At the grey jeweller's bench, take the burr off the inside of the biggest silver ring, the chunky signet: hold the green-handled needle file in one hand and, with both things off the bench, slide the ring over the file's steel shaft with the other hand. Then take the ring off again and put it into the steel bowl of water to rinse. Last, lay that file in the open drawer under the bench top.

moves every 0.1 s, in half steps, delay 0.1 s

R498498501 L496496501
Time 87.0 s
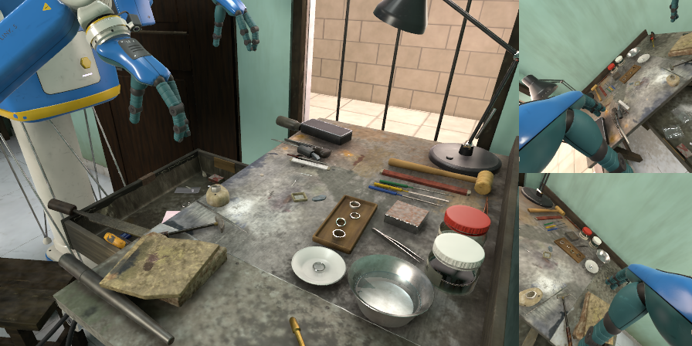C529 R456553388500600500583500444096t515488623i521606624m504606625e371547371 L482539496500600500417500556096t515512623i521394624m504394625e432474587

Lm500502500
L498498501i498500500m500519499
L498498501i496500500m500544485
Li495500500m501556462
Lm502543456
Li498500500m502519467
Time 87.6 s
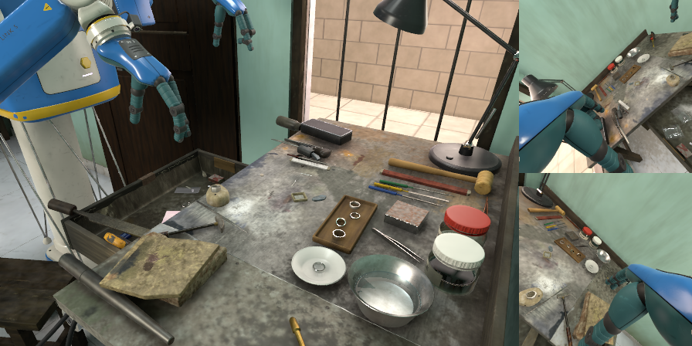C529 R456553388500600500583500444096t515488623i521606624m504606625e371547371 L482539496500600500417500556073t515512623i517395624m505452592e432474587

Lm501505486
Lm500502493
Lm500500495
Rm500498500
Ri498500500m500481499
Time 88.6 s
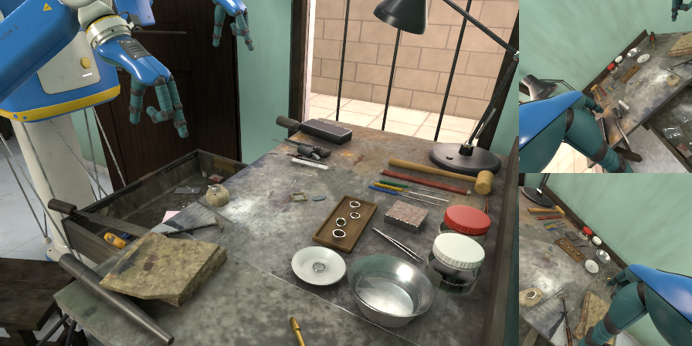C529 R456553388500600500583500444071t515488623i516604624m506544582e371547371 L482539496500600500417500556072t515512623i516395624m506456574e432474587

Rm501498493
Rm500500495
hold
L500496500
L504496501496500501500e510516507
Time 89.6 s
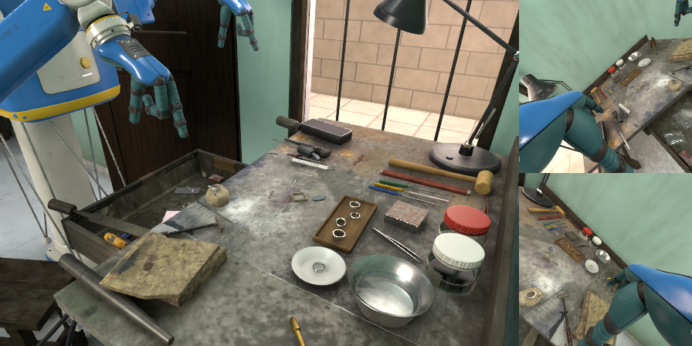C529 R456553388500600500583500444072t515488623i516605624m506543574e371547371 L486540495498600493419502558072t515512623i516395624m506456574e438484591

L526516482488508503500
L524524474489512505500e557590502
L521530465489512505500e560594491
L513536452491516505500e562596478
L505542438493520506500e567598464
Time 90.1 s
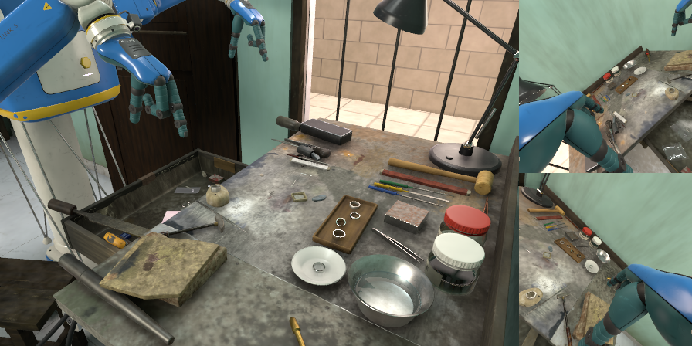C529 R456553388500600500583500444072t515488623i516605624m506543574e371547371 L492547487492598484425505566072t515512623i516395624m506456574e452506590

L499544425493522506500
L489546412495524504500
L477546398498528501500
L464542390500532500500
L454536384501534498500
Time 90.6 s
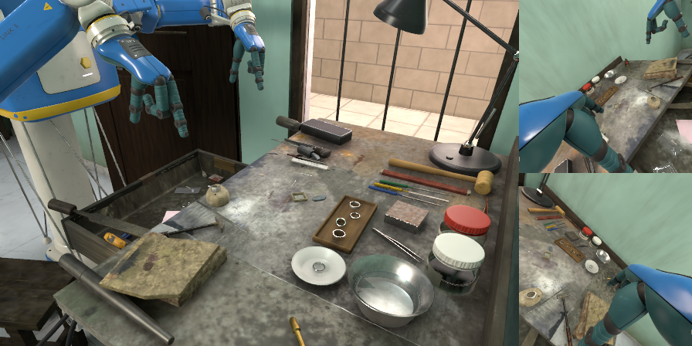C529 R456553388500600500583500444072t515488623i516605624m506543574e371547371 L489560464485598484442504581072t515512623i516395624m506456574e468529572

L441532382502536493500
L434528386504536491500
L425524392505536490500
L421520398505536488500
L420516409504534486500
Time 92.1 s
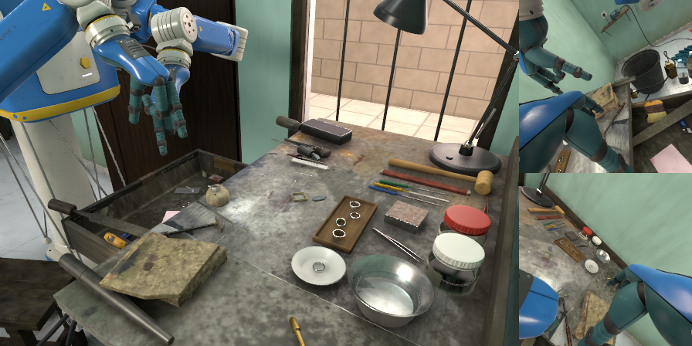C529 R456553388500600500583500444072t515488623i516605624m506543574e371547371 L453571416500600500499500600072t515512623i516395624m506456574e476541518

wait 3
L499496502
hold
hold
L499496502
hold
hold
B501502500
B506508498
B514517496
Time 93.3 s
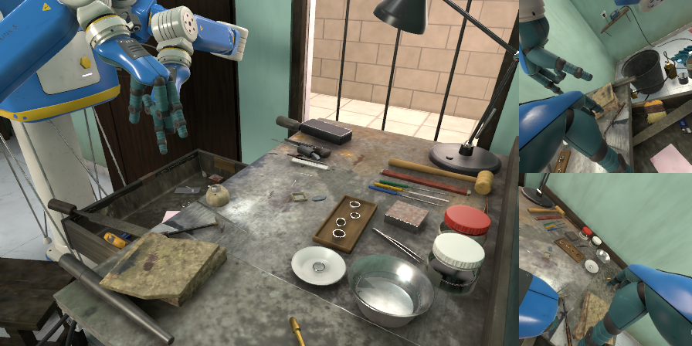C529 R457553388500600500583500444072t515488623i516605624m506543574e372547372 L453571417500600500499500600072t515512623i516395624m506456574e478541519

B523527494
B529536493
B535543491
L504498507 B539548490
B542551489
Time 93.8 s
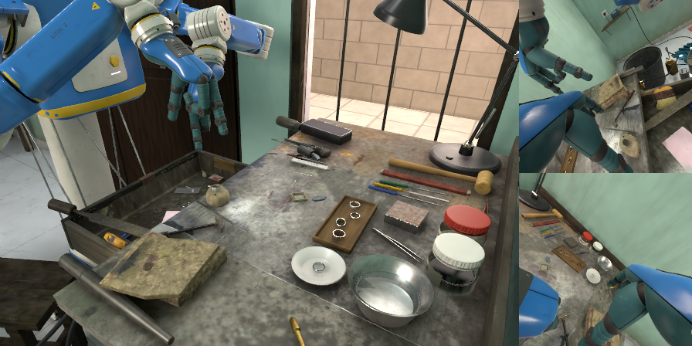C529 R478553392500600500581500442072t515488623i516605624m506543574e393547378 L476571421500600500501500600072t515512623i516395624m506456574e502541523

B543552489
B542550489
B540548490
B536543491
B530537492
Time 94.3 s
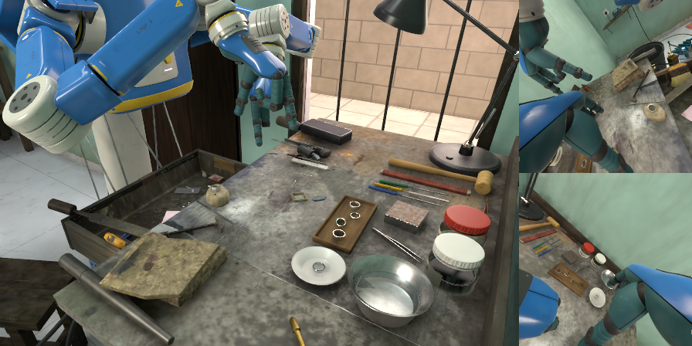C529 R506553397500600500579500438072t515488623i516605624m506543574e419547386 L505571425500600500505500600072t515512623i516395624m506456574e535541525

B523528494
B515519496
B507509498
hold
hold
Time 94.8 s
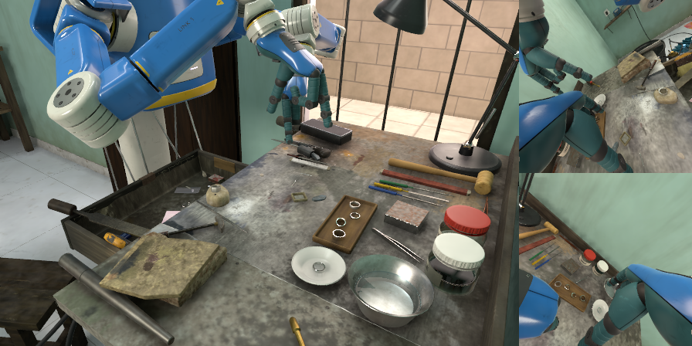C529 R516553398500600500578500437072t515488623i516605624m506543574e428547388 L514571427500600500507500600072t515512623i516395624m506456574e546541526

hold
hold
hold
hold
hold
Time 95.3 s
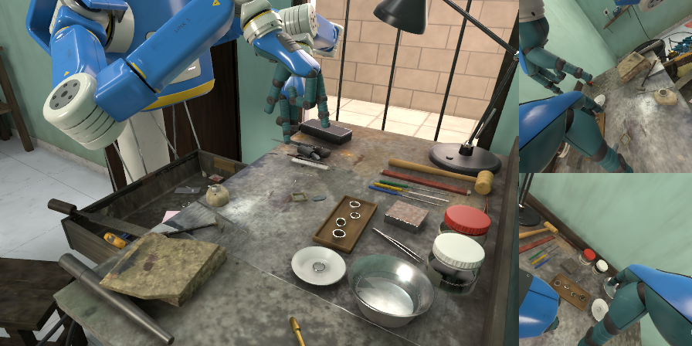C529 R515553398500600500578500437072t515488623i516605624m506543574e428547388 L514571427500600500507500600072t515512623i516395624m506456574e546541526

hold
hold
hold
R483512505500492500500t500509501i499491501 L491514492500508500500t500491501i500509501
R462528507500484500500t500512501i499489501 L488534481500518500500t500488501i500511501
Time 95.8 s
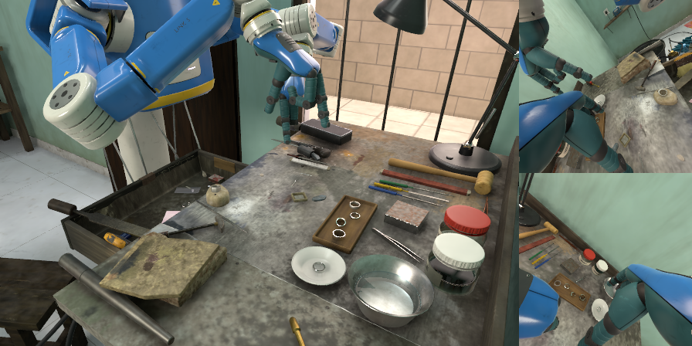C529 R514554398500600500579500439069t515489623i516603624m506543574e427548388 L513572426500600500509500600069t515511623i516397624m506456574e545541526

R438550509500474500500t500513501i500487501 L505556474500526500500t500487501i500513501
R424562511500468500500t500510497i500487491 L532568474500532500500t500489497i499513491
R415572516500466500500t500511491i500487486 L569566486500530500500t500489491i500514486
R416574518500466500500t501513483i501488483 L598552499498526499500t500487483i500512483
R415578522502468499500t500510485i501490489 L616538512498520499500t500490485i501510489
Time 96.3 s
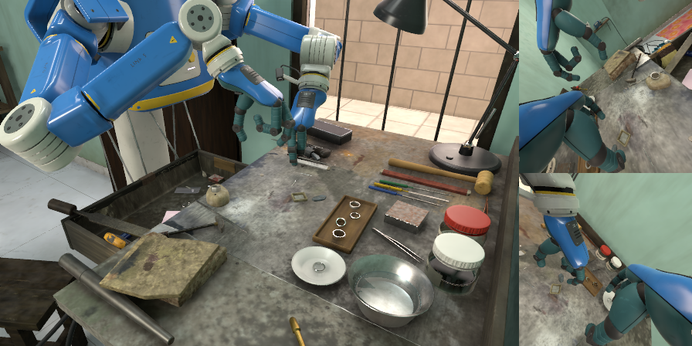C529 R496570401500600499592499462036t516510616i515580612m506543574e402558387 L525587421500600500532500595036t516489616i516420612m506456574e543547525

R416578526502470501500t500511490i501491496 L618530520498516501500t500489490i501510496
R418574528501474502500t499504496i500497499 L616522521500512500500t501489496i501510499
R426568525500478500500t500504499i500497500 L606518522499510498500t501490499i501511500
R443554520500484500500t501504500 L584514517499508498500t502491500i501505500
R459540516500490500500t501501500i500499500 L562510513499506498500t501494500i501505500
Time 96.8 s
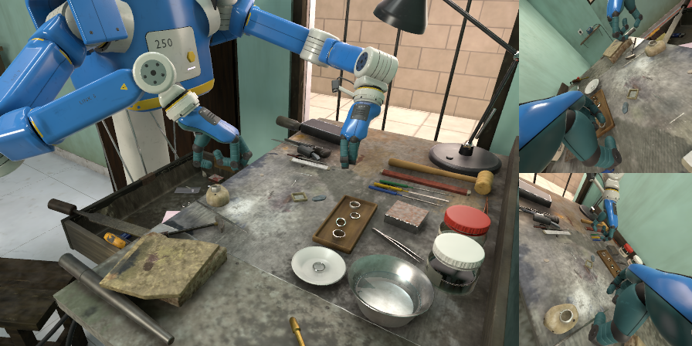C529 R477589407500600500598500482023t516520607i517572608m506543574e374563394 L552594426500600500542500591014t517474607i517435608m506456574e543548525

R479520508500494500500t501504499i501495498m500500499 L531502508t501495500
R491506505t500501500i500499500m500500501 L511498503t499503499i500503499
Rt500505499i501494499m500500499 L501496502t500497497i501510496m500500498
Rt500500501i500502501m500500501 Lt500498500i500501500m500500501
Rt500499500 Lm500500501
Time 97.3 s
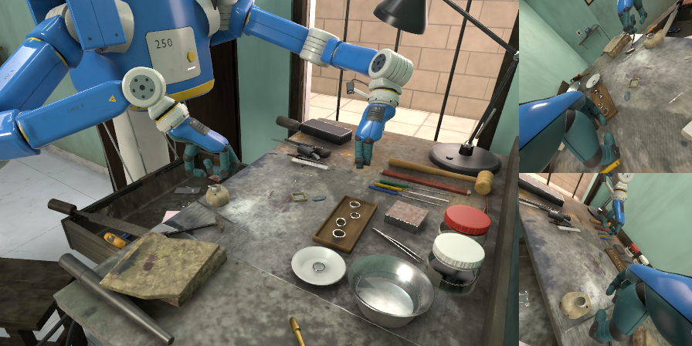C529 R474591408500600500599500485016t517524606i517568607m506543574e370563396 L557595426500600500544500590005t517469605i519442606m506456573e543547524

Rt500498500 Lt500497499i500501500m500500501
R501496502 Lt500500501i499498501
R501494504 Lt500501500
Lt500501501
hold
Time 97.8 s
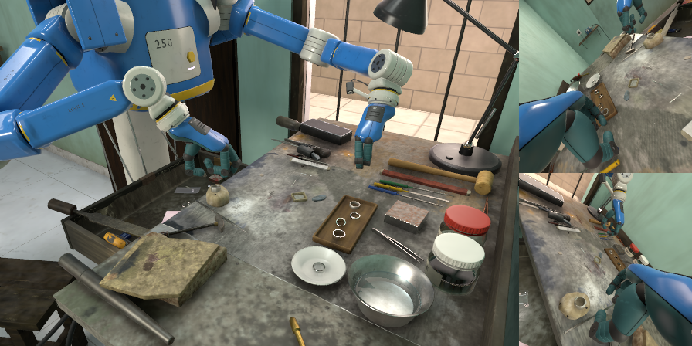C529 R474591408500600500599500485020t517522606i517571608m506543575e371563395 L557595426500600500544500590006t517468606i518438608m506456574e543547524

Li500499500
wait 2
R498506509500498500500 L508512514
R500514515500496500500 L516528527
R502520522500494500500 L526544538
R503522524500492500500 L529550542
R500524523500492500500 L527552536
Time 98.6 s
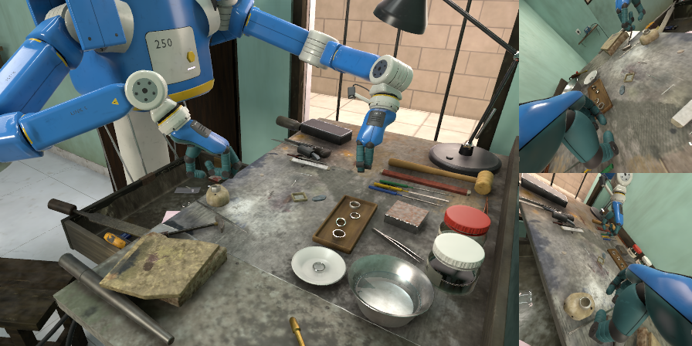C529 R474594411500600500599500488020t517522606i517571608m506543575e371565397 L560601431500600500544500590006t517468606i518437608m506456574e543551528

R501524516500494500500 L521546523
R499520513500496500500 L518532505
R500516508 L523518493
R499514504 L527506486
R499514502 L532502487
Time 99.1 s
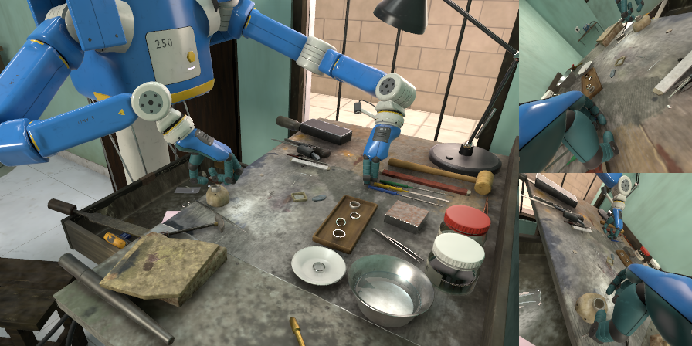C529 R475600414500600500600500492020t517522606i517571608m506543575e371567399 L566610434500600500544500590006t517468606i518438607m506456574e541553525

R499514502 L532502487
R501512502 L528502488t500501500
L517502493
hold
R501498502 L503502503t500501501
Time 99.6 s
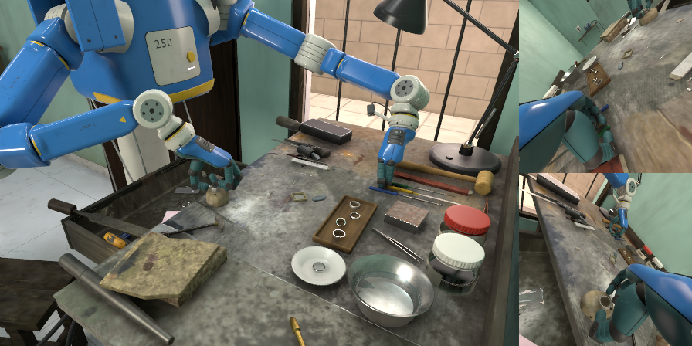C529 R475603414500600500600500492020t517522606i517571608m506543575e370568400 L572610431500600499544501590006t518468606i518438607m506456574e539551517

Li499499502
Rt501505500i500495500 Lt500496500i500504501
R500498500
Ri500495500 Lt500495500i501505500
Ri500495500 Li501505500
Rt500501500i500495500
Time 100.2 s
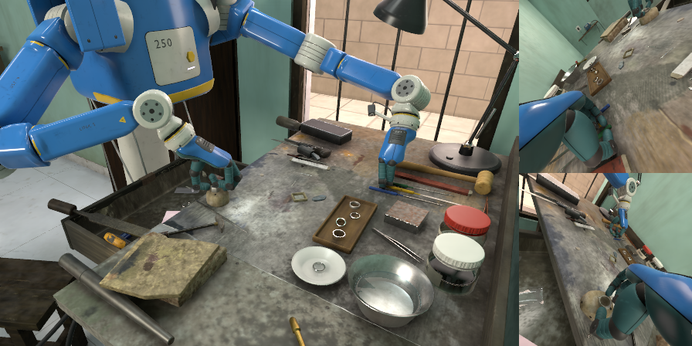C529 R475603414500600500600500492013t517527606i517566607m506543575e370568400 L573610431500600499544501590000t518464606i519442607m506456574e539550517

Rt500497500i501495500 Lt500504500i500504501
Ri500495500 Lt500503500i499500500
Ri501495500 Lt500500499i500501499m500500499
Ri500495500 Lt500496499i500502499m500500497
Ri501495500
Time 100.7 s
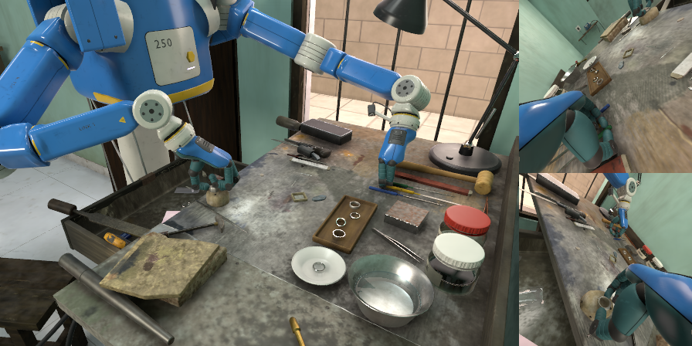C529 R475603414500600500600500492012t517524606i518559608m506543575e370568400 L573610431500600499544500590000t518465606i519445607m506456573e539550517

Rt500502500i500500499m500500499 Lt500497499m500500497
Rt500504499i500499499m500500497 Li500502500m500500497
R501494502 L499496502m500500497
R501484502t500504499i500497499m500500497 L499486502i500503499m500500497
R502476501i501496498m500500497 L497476503m500500497
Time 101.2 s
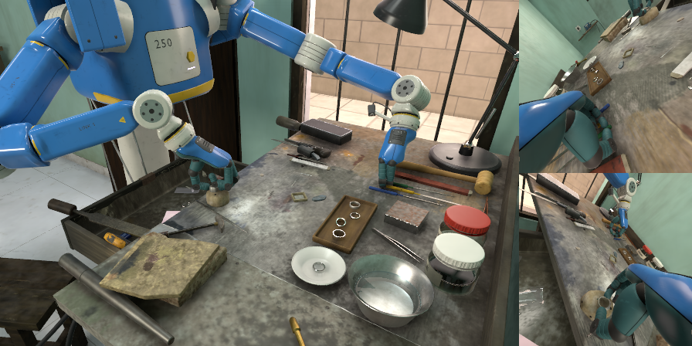C529 R475603414500600500600500492009t517527606i518559608m506543572e370568399 L573610431500600500544500590000t518464606i519446607m506456569e539550517

R507472502i501495498m500500497 L494464502m500500497
R515468502m500500497 L490458503t501497499e512482513
R526464503 L486456502m500499498
R532464501m500500497 L488464503i501503498
R530466502 L490482503
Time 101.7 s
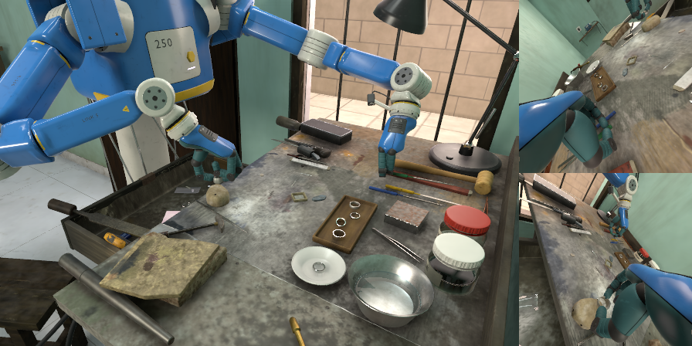C529 R479596414500600500600500492009t518528607i518559608m506544568e377567396 L571602431501600500543500590000t518464606i519446607m506456565e542547521

R521474502 L497494503
Rm500501498
R501494502
hold
L498496501
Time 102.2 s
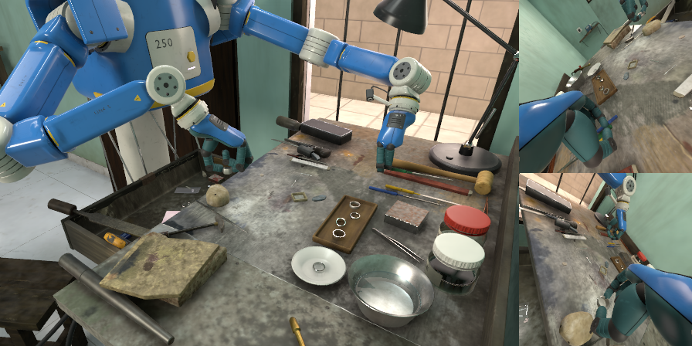C529 R482592414500600500600500492009t518528607i518559608m506545565e381567395 L570601431500600500543500590000t518463606i519446607m506455564e542547522

R502496499 L496496501
R509484495503500503500 L479492500496502495500
R520470490507502504500 L458488498490506488500
R533456484512504507500 L432484495486508481500
R542446480515506510500 L417482493483510476500
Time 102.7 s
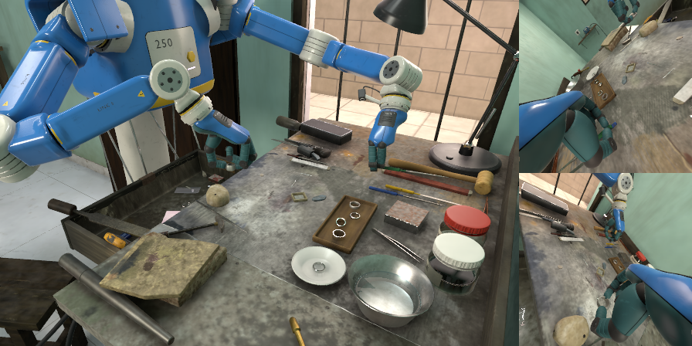C529 R486587412497600505600503491009t518528607i518559608m506545565e387565392 L563599430508600495546501589000t518463606i519446607m506455564e543549528

R551436473518506513500 L408480491480512473500
R554430472521508515500 L405480490478514473500
R559428473523508514500 L407482489478514473500
R559430473523508514500 L411482488478514473500
R561434474523508514500 L416484489478514473500
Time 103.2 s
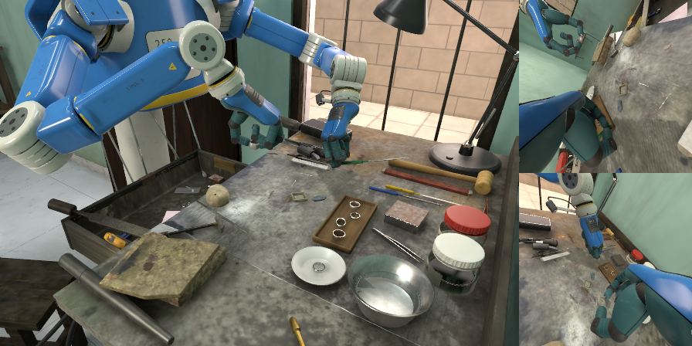C529 R500570405486596524597518486009t518528607i518559608m506545565e409556387 L541594426530592475557504582000t518463606i519446607m506455564e543553538

R560438477523508514500 L418486490478514473500
R559444481523508514500 L422488489477514471500
R558448485523510514500 L424488489477514471500
R555456490523510516500 L428490487477512471500
R552464493523508514500 L430490489478512473500
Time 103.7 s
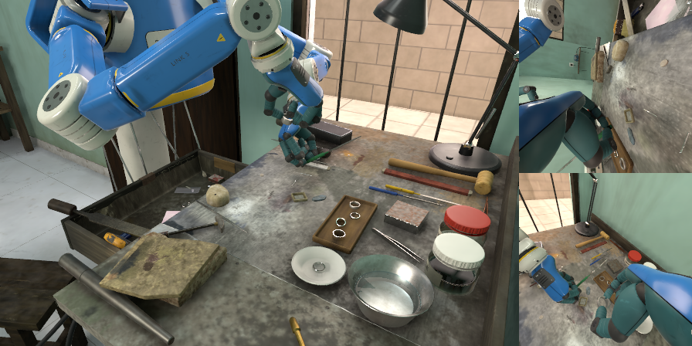C529 R515557401476586545593534485009t518528607i518559608m506545565e430545388 L522591421547575454567504574000t518463606i519446607m506455564e540561539

R547472497520508513500 L437492489480512473500i500504498
R542480500518508512500 L443492489480512474500
R530486502515506508500 L456494492486510479500t500498500
R521490502510504505500 L467496495489506484500
R511492501 L480496497
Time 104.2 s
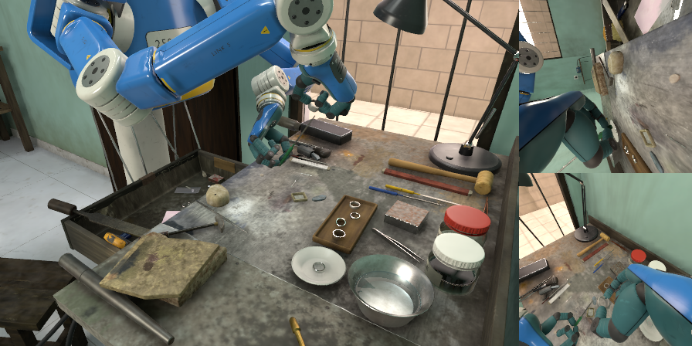C529 R524552401471575559588545486009t518528607i518559608m506545565e443538392 L510589418555557439574500567000t518464606i519446607m506455564e534569538

hold
hold
hold
R499496502500500500500
hold
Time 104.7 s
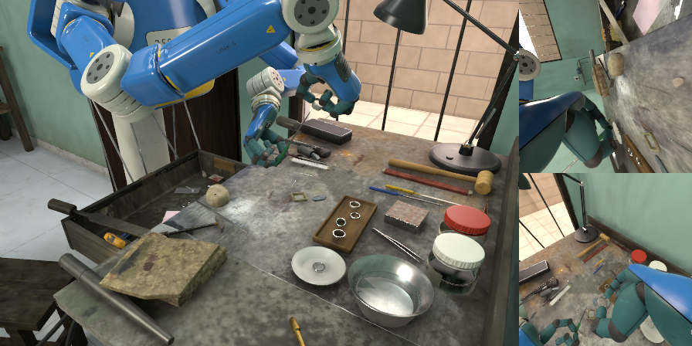C529 R525552401471575560588546486009t518528607i518559608m506545565e443537393 L509589418556556439574500567000t518464607i519447607m506455564e533570537

R497502511498498499500
R496510528491496498500
R494520537489496497500 Lt500496498i501504498
R492524538489496497500
R488528531
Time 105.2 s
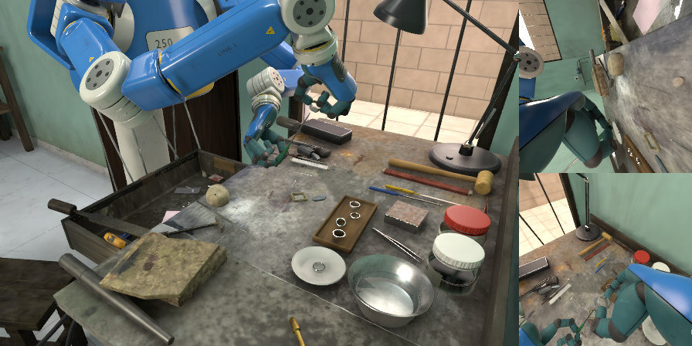C529 R524556407470579554589543486009t518528607i518559608m506545565e441541393 L509589418556556439574500567000t518464607i519447607m506455564e533570537

R485528521496498501500
R484530515
R485530513500500500500
R485530513
R483528513
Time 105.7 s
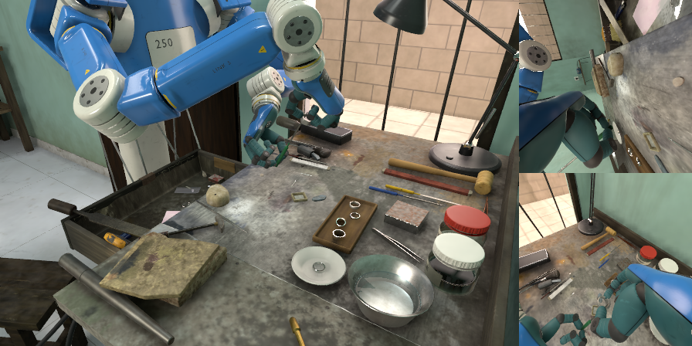C529 R521564411470580552589543486009t518528607i518559608m506545565e437548393 L509589418556556439574500567000t518464607i519447607m506455564e533570537

R482528511
R484528511
R488520510
R493510506
hold
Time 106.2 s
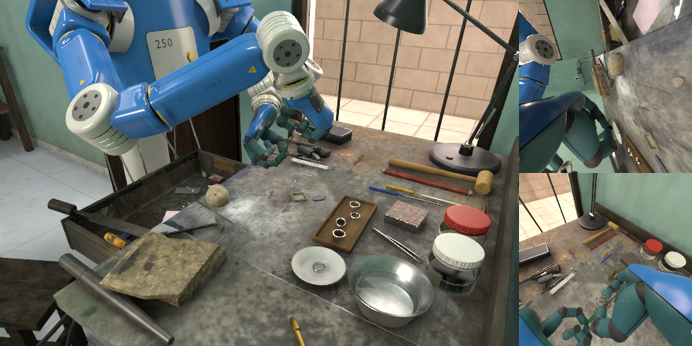C529 R517570413470580553589543486009t518528607i518559608m506545565e433553393 L509589418556556439574500567000t518464607i519447607m506455564e533570537

hold
hold
R500490494
R502482485
R507472481
R513466486
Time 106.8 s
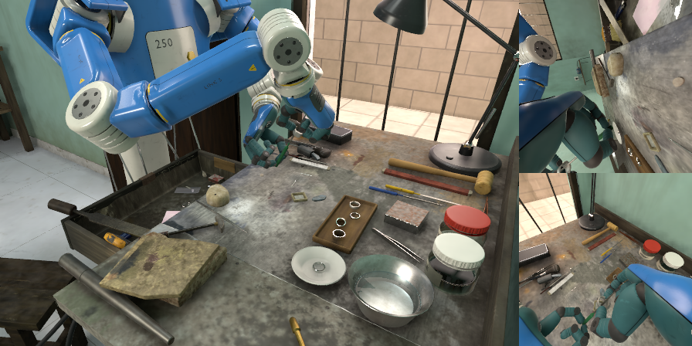C529 R518568410470580553589543486009t518528607i518559608m506545565e434551392 L509589418556556439574500567000t518464607i519447607m506455564e533570537

R516460489
R518456491
R519452493
R523448491498502499500
R526452474493506496500
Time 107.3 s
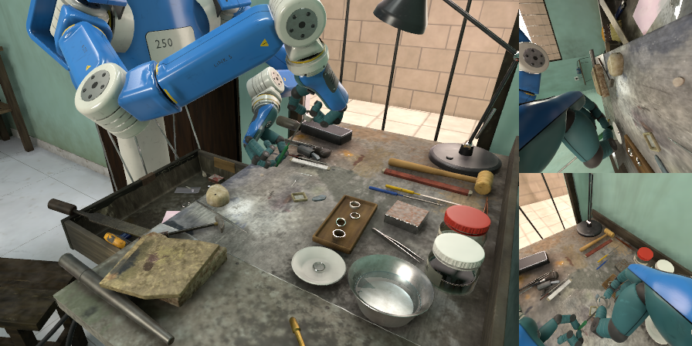C529 R523557407470580552589543485009t518528607i518559608m506545565e441542393 L509589418556556439574500567000t518464607i519447607m506455564e533570537

R528460452485512492500 L497496503500502500500
R525476428480518487500 L484496511504506499500
R522490417475522484500 L470496517510512499500
R518502412472526483500 L452496528517518501500
R519508413470526484500 L440496536521524502500
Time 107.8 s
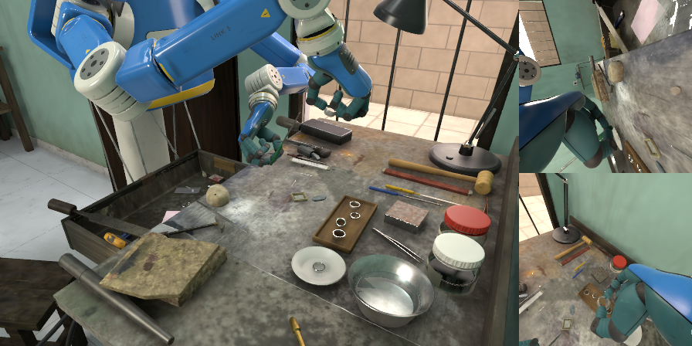C529 R531553389486590541589529464009t518528607i518559608m506545565e441536391 L503589421551560438579496561000t518464607i519447607m506455564e536566537

R520518417470524484500 L432496540523528502500
R520528419470524482500 L431496541525528501500
R521540421470524482500 L429498541528528502500
R520550424470524484500 L427496542528530502500
R521558427468524484500 L426496540526530503500
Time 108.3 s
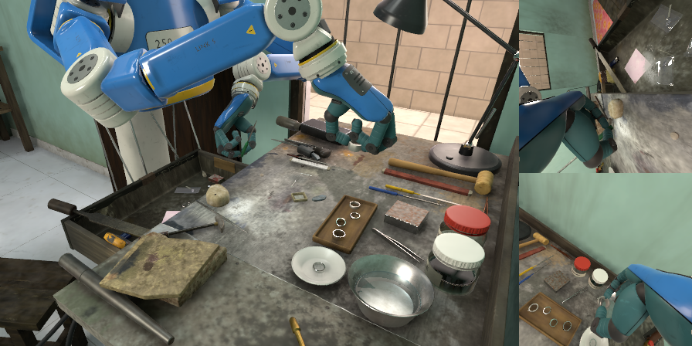C529 R537561367506598517581505442009t518528607i518559608m506545565e437539389 L485590431535574443591486538000t518464607i519447607m506455564e541556530

R522564431468522484500 L427496542525530501500
R522570433468522482500 L429496541525528501500
R522576433468522482500 L428496539528528502500
R522578438468522484500 L429500537528528502500
R521574444469520486500 L431504536526530503500
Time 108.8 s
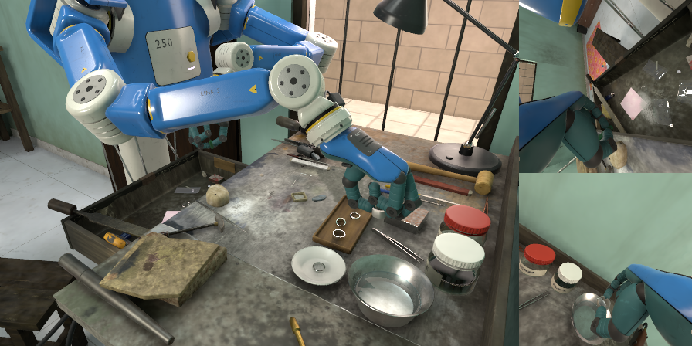C529 R543579348520597488567478430009t518528607i518559608m506545565e437548392 L466590442521586454598482510000t518464607i519447607m506455564e540549518

R516562456476516488500 L435510535526530503500
R513544471481510491500 L439516532526530503500
R506522486 L442526529525528501500
R501508498 L447532526525528501500
L452542522526530503500
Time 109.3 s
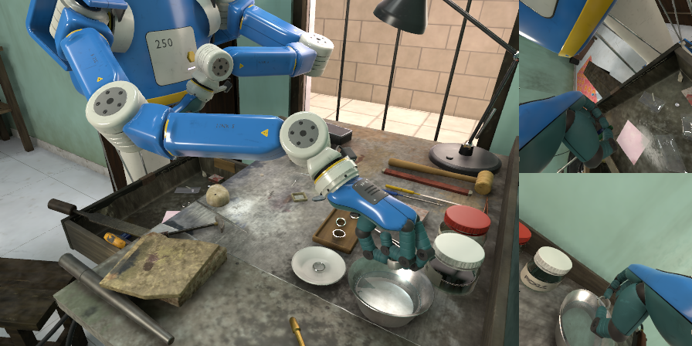C529 R546589340524593474560464428009t518528607i518559608m506545565e440553396 L451596450509595471597485481000t518464607i519447607m506455564e534549505

L457552518524530504500
L465566514524528504500
L472574510523528502500
L478582504523528502500
L486584502521526502500
